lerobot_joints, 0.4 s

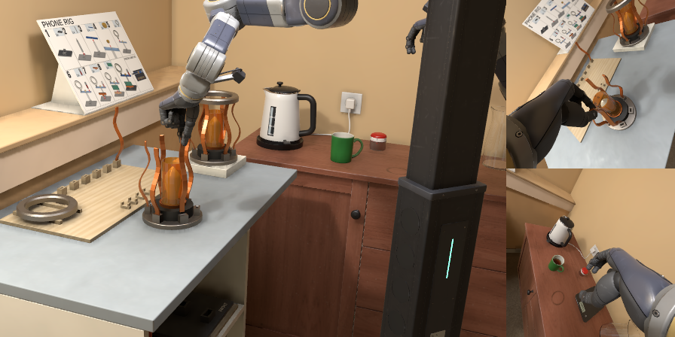R joints 89 46 -57 129 53 -91 9, 403 -337 382, 20 0 -98, 98 0 20, 46, tips 15 16 124, 23 77 125, 6 77 125, -10 41 66, -21 39 59. L joints 29 80 112 111 -45 -104 -139, 227 493 226, 5 2 -100, -99 -12 -5, 0, tips 15 -41 124, 17 -56 125, 7 -44 65, -10 -42 57, -22 -41 52. Torso joints 790. Base. Camera -1107 981 637, 84 -43 -32, -44 -90 4
{"right_j1.pos": 89.3, "right_j2.pos": 45.6, "right_j3.pos": -56.6, "right_j4.pos": 129.1, "right_j5.pos": 53.4, "right_j6.pos": -90.6, "right_j7.pos": 9.5, "right_grip.pos": 48, "right_thumb_x.pos": 15.0, "right_thumb_y.pos": 15.8, "right_thumb_z.pos": 124.2, "right_index_x.pos": 23.4, "right_index_y.pos": 76.7, "right_index_z.pos": 125.0, "right_middle_x.pos": 5.9, "right_middle_y.pos": 77.2, "right_middle_z.pos": 124.9, "right_ring_x.pos": -9.8, "right_ring_y.pos": 40.6, "right_ring_z.pos": 65.7, "right_little_x.pos": -21.0, "right_little_y.pos": 39.2, "right_little_z.pos": 59.3, "left_j1.pos": 29.3, "left_j2.pos": 80.1, "left_j3.pos": 112.1, "left_j4.pos": 111.3, "left_j5.pos": -45.2, "left_j6.pos": -103.6, "left_j7.pos": -139.3, "left_grip.pos": 0, "left_thumb_x.pos": 15.4, "left_thumb_y.pos": -41.5, "left_thumb_z.pos": 124.3, "left_index_x.pos": 17.1, "left_index_y.pos": -56.0, "left_index_z.pos": 125.1, "left_middle_x.pos": 6.6, "left_middle_y.pos": -44.4, "left_middle_z.pos": 64.8, "left_ring_x.pos": -9.7, "left_ring_y.pos": -42.4, "left_ring_z.pos": 57.1, "left_little_x.pos": -21.9, "left_little_y.pos": -41.4, "left_little_z.pos": 52.1, "t1.pos": 790.0, "forward.pos": 0.0, "left.pos": 0.0, "turn_left.pos": 0.0}

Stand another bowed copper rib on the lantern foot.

{"right_j1.pos": 89.3, "right_j2.pos": 45.6, "right_j3.pos": -56.6, "right_j4.pos": 129.1, "right_j5.pos": 53.4, "right_j6.pos": -90.6, "right_j7.pos": 9.5, "right_grip.pos": 48, "right_thumb_x.pos": 14.7, "right_thumb_y.pos": 15.8, "right_thumb_z.pos": 124.1, "right_index_x.pos": 23.5, "right_index_y.pos": 77.3, "right_index_z.pos": 125.0, "right_middle_x.pos": 5.8, "right_middle_y.pos": 76.6, "right_middle_z.pos": 125.0, "right_ring_x.pos": -9.8, "right_ring_y.pos": 40.6, "right_ring_z.pos": 65.8, "right_little_x.pos": -20.7, "right_little_y.pos": 39.2, "right_little_z.pos": 59.3, "left_j1.pos": 29.7, "left_j2.pos": 79.8, "left_j3.pos": 112.1, "left_j4.pos": 111.3, "left_j5.pos": -45.1, "left_j6.pos": -104.0, "left_j7.pos": -139.6, "left_grip.pos": 0, "left_thumb_x.pos": 17.4, "left_thumb_y.pos": -49.5, "left_thumb_z.pos": 122.3, "left_index_x.pos": 17.9, "left_index_y.pos": -48.8, "left_index_z.pos": 122.5, "left_middle_x.pos": 6.5, "left_middle_y.pos": -44.3, "left_middle_z.pos": 64.8, "left_ring_x.pos": -9.8, "left_ring_y.pos": -42.5, "left_ring_z.pos": 56.9, "left_little_x.pos": -21.6, "left_little_y.pos": -41.5, "left_little_z.pos": 52.0, "t1.pos": 790.1, "forward.pos": 0.0, "left.pos": -0.1, "turn_left.pos": 0.0}
